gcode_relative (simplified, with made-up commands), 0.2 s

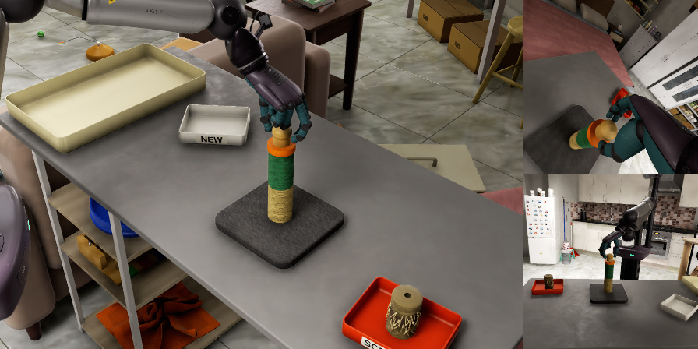R 646 121 240, -2 0 -100, 75 -66 -2, 44, tips 16 18 124, 23 76 125, 6 77 125, -10 41 58, -21 40 52. Base. Camera 371 -842 889, 19 78 -60, 97 -24 0

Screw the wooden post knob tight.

G91 G1 X-0.2 Y0.6 Z-0.7 A0.3 B0.1 C20.9 S46.2
M100 (ring) 0.0 -0.6 4.1
M100 (little) -0.8 -0.1 3.0
